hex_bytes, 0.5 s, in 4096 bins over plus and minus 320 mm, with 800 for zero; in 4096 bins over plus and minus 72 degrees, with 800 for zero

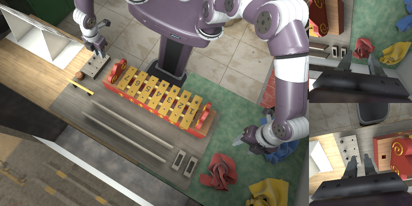R -229 755 536, 2 100 1, 88 -2 -48, 24. L 363 669 88, -6 99 -8, 87 1 -49, 50. Base. Camera 1675, 4 93 35, 100 -5 0

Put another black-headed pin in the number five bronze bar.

73C67591D800800800BE68017FD7FE80080080078F800800800
